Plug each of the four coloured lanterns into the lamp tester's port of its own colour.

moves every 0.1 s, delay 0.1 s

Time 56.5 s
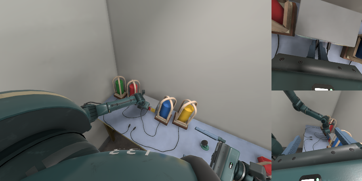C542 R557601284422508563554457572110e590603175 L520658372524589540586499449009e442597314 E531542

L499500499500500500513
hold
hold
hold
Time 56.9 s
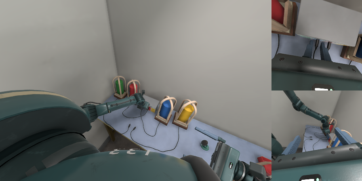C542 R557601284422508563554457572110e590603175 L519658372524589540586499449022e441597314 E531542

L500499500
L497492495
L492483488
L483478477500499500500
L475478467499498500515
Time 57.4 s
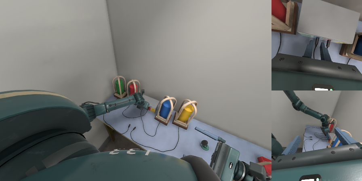C542 R557601284422508563554457572110e590603175 L518654369524589540586499449022e438597313 E531542

L470484461499496501500
L468493459499494501500
L466502458500492500500e466497478
L466508458500492500500e467497476
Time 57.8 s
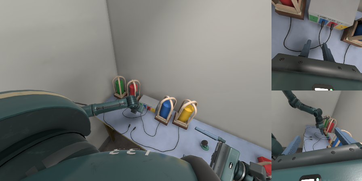C542 R557601284422508563554457572110e590603175 L506647354521589540589499454038e423594308 E531542

L468517461499493500500e472497477
L471526466499494501500e478499478
L480528476499496501500
L489526487500498500500
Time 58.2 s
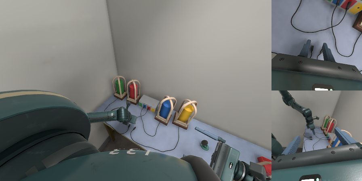C542 R557601284422508563554457572110e590603175 L492654337517589542593499464037e410593298 E531542

L496517495500499500500
hold
hold
L500500500
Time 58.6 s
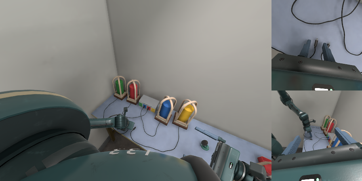C542 R557601284422508563554457572110e590603175 L490661334516589542594499466037e409594295 E531542

hold
hold
L500500501
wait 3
L500507500500501500500
L500514500500503500483
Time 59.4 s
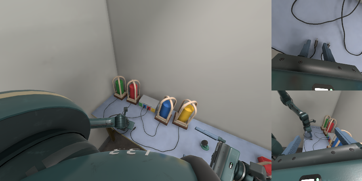C542 R557601284422508563554457572110e590603175 L490661334516589542594499466037e409594295 E531542

L500516499
L501512499
L500507500
hold
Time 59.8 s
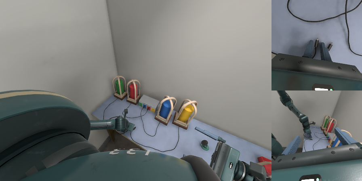C542 R557601284422508563554457572110e590603175 L490667334517589541593499464020e410595294 E531542

L500500500
L500500500500500500479
hold
hold
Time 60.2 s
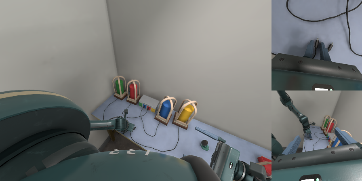C542 R557601284422508563554457572110e590603175 L490667334517589541593499464017e410595294 E531542

hold
hold
hold
L501491501
L502481504
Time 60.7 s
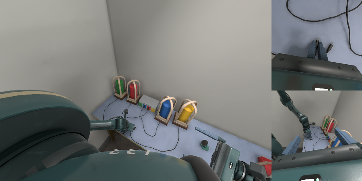C542 R557601284422508563554457572110e590603175 L490667334517589541593499464009e410595294 E531542

L505473513500502500500
L510471522500504500500
L515476531500505500500
L518484538500505500500
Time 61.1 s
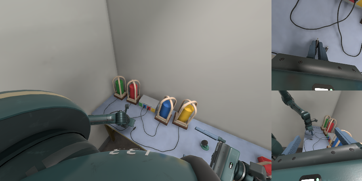C542 R557601284422508563554457572110e590603175 L492657339518589541592499461009e410592299 E531542

L520493542500506500500
L520500542500506500500e525505516
L520506540500505500500
L519509537500504500500
